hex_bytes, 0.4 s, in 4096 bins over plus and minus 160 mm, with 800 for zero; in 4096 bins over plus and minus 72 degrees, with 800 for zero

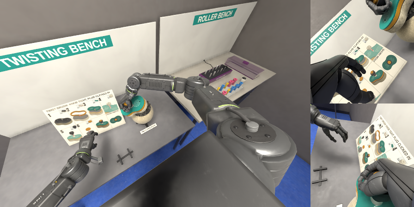R -161 525 354, 19 92 -36, -96 25 13, 0, tips 13 42 101, 18 51 102, 3 49 101, -10 57 99, -23 63 92. L -344 599 203, -17 90 40, 16 43 -89, 41, tips 12 -12 104, 20 -66 106, 5 -67 105, -8 -34 55, -18 -33 50. Base. Head -31 52. Camera 790, 0 79 62, 100 0 0

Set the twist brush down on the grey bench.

69984A70F7E67D77F3FFA80F8237E680080080080181881A8008008008087E98007F98018038008008007C0800800800800800800800800800800800800800800800800800800800800
